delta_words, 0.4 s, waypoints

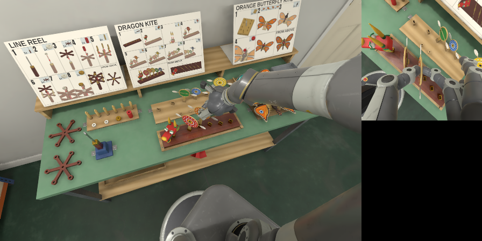R 101 590 414, -36 87 35, 54 -11 83, 0, tips 0 -14 174, 30 95 176, 0 9 176, -30 108 170. Base. Head 40 59. Camera 782, 0 86 51, 100 0 0

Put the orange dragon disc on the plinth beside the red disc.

R down 8 tipleft 1t500511495i500500500m500483492r500500500 B500500500
